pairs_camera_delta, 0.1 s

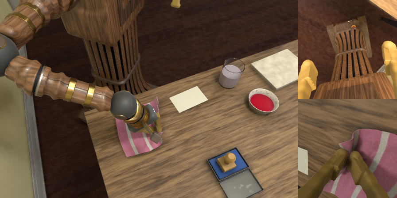R 21 99 739, 41 40 82, -84 50 18, 2. L 108 -350 746, 2 57 82, -38 76 -52, 100. Camera 709, -3 -57 -82

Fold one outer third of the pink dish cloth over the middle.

R: position x=-14 y=+7 z=-4 rotation rx=+3.4 ry=+7.5 rz=-4.9 grip=+3 | L: position x=+0 y=+0 z=+0 rotation rx=-0.1 ry=+0.1 rz=-0.1
